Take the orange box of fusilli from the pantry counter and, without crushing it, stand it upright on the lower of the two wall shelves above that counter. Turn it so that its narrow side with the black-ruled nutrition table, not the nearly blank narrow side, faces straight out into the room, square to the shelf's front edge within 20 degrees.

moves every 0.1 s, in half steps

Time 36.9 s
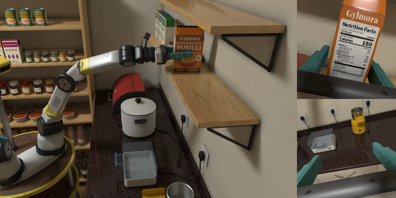C528 R368647424588545516518499402110e294608500 L546577509600492502502500400075e402621530

L479498501
L462498501
L445498501
L426498501
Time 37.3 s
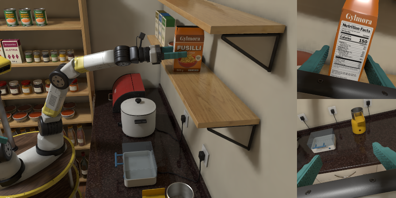C528 R368647424588545516518499402110e294608500 L539577508600491502502500400075e393616531

L413502501500500500535
L408506505e418466549
L409512507e435472585
L410518511e459482615
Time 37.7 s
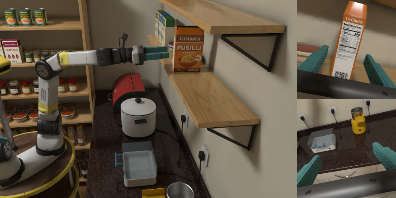C528 R368647424588545516518500402110e294608500 L520579509600491502502500400089e375609543

L415524512
L428530513
L443530514
L460520512
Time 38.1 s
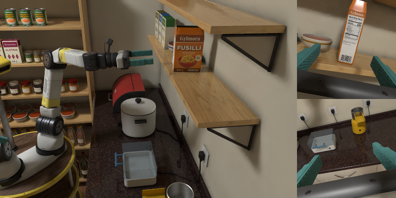C528 R368647424588545516518499402110e294608499 L505585511600491501501500400110e375610570

L476510509
hold
L495498504
hold
hold
